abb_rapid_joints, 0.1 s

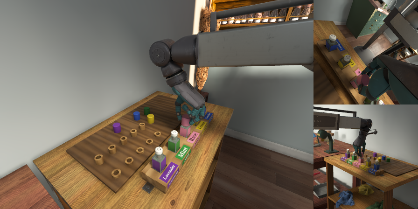R joints -4 84 182 -3 -112 170, 630 22 97, 14 5 -99, -96 -22 -15, 25, tips 15 24 122, 24 64 123, 6 64 123, -8 29 65, -17 31 56. Torso joints 684. Camera 498 428 367, 47 -75 -46, -85 -52 -2
MoveAbsJ [-4.3,83.7,182.0,-3.4,-111.9,170.4], vmax, fine, tool0;
g_MoveTo 24.7;
Set_thumb [15.0,24.2,122.3];
Set_index [23.8,63.9,123.0];
Set_middle [6.1,63.9,122.8];
Set_ring [-7.8,28.8,64.6];
Set_little [-16.9,31.2,56.3];
Set_torso [684.0];

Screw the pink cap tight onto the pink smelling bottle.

MoveAbsJ [-4.4,83.6,182.2,-3.5,-111.7,170.2], vmax, fine, tool0;
g_MoveTo 25.8;
Set_thumb [16.0,23.2,122.3];
Set_index [23.6,64.8,123.0];
Set_middle [6.1,64.3,122.5];
Set_ring [-7.8,29.8,64.6];
Set_little [-16.9,31.2,57.3];
